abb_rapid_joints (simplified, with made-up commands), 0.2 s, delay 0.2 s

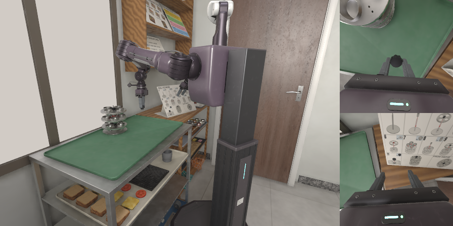R joints 101 47 -104 96 -55 -8 -64, 628 -175 215, 49 20 -85, 37 -93 0, 64. L joints 109 34 -118 85 -73 17 3, 552 212 176, 0 -1 -100, 70 -71 1, 33. Torso joints 754. Base. Camera -595 679 464, 82 -50 -27, -52 -85 1
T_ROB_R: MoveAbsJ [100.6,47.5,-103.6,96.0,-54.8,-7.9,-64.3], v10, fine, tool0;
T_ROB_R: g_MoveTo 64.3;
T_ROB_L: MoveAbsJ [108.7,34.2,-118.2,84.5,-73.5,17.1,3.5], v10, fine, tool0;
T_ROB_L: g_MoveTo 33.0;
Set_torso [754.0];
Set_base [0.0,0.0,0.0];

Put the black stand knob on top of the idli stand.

T_ROB_R: MoveAbsJ [100.6,47.4,-103.6,96.0,-54.8,-7.9,-64.3], v10, fine, tool0;
T_ROB_L: MoveAbsJ [112.7,39.8,-122.0,76.1,-77.1,20.7,15.6], v300, fine, tool0;
T_ROB_L: g_MoveTo 24.1;
Set_base [-0.1,0.1,0.0];
